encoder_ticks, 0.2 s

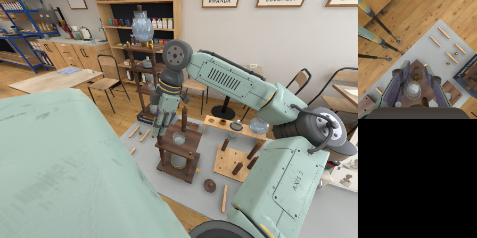R joints 5 104 -61 115 130 -93 -39, 361 342 300, -32 12 -94, 34 94 0, 35. Torso joints 617. Base. Head 48 42. Camera 212 62 614, 50 55 -67, 74 -67 0
2101,3233,1352,3356,3522,986,1602,35,617,0,0,2048,2591,2524

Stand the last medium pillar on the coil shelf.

2139,3231,1373,3320,3534,941,1563,46,619,0,0,2048,2589,2524
